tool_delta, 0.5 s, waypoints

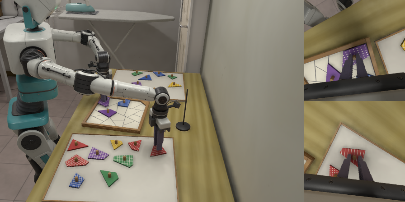R 59 792 953, 0 100 0, 36 0 -93, 24. L -246 793 1358, 0 100 0, 34 0 94, 12. Base. Camera 832, 2 51 86, 100 -4 0

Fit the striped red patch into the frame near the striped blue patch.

R499500511500500500500 L502502506500500500488 B500500500
